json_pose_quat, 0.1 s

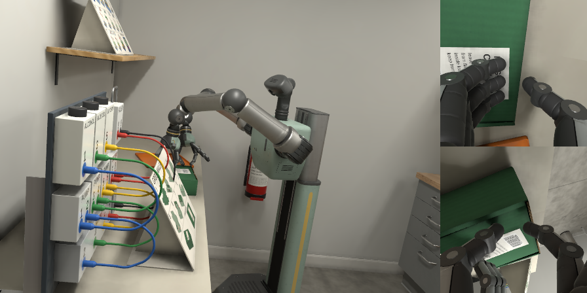R 464 -100 945, -4 48 -87, -94 29 20, 22, tips 0 -21 145, 23 103 129, 0 19 147, -23 102 129. L 581 -36 943, 12 -1 -99, 99 -9 12, 20, tips 0 20 145, 23 -18 147, 0 -17 147, -23 -17 147. Base. Camera 912 1725 1451, -31 -93 -21, -95 29 13
{"right": {"position": [0.464, -0.100, 0.945], "rotation": [0.125, -0.555, 0.793, 0.217], "gripper": 0.022, "thumb": [0.000, -0.021, 0.145], "index": [0.023, 0.103, 0.129], "middle": [0.000, 0.019, 0.147], "ring": [-0.023, 0.102, 0.129]}, "left": {"position": [0.581, -0.036, 0.943], "rotation": [0.045, 0.739, 0.671, 0.039], "gripper": 0.020, "thumb": [0.000, 0.020, 0.145], "index": [0.023, -0.018, 0.147], "middle": [0.000, -0.017, 0.147], "ring": [-0.023, -0.017, 0.147]}, "base": [0.000, 0.000, 0.000]}

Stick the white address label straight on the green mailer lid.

{"right": {"position": [0.465, -0.100, 0.936], "rotation": [0.125, -0.554, 0.794, 0.217], "index": [0.023, 0.102, 0.130], "middle": [0.000, 0.019, 0.146], "ring": [-0.023, 0.102, 0.130]}, "left": {"position": [0.581, -0.036, 0.937], "rotation": [0.066, 0.738, 0.669, 0.060], "gripper": 0.021, "thumb": [0.000, 0.020, 0.146], "index": [0.023, -0.021, 0.148], "middle": [0.000, -0.019, 0.147], "ring": [-0.023, -0.019, 0.148]}}
